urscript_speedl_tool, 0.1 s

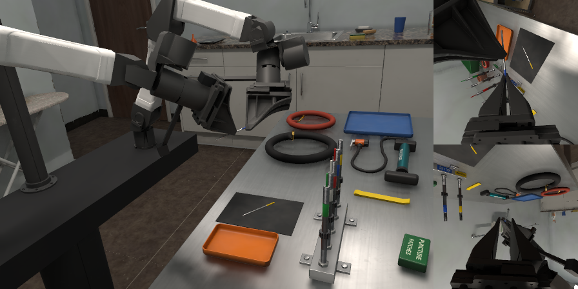R 5 273 727, 81 49 32, -30 -13 95, 20. L 48 274 742, -12 68 -73, -1 73 68, 2. Camera 449, -3 39 92, 100 8 0

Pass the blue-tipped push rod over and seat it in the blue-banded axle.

speedl(in_tool([0.008, -0.002, -0.011, 0.00, 0.00, 0.00]), a=5) # right
rq_move(188) # right
speedl(in_tool([-0.005, 0.000, -0.002, -0.02, -0.02, 0.02]), a=5) # left
rq_move(255) # left
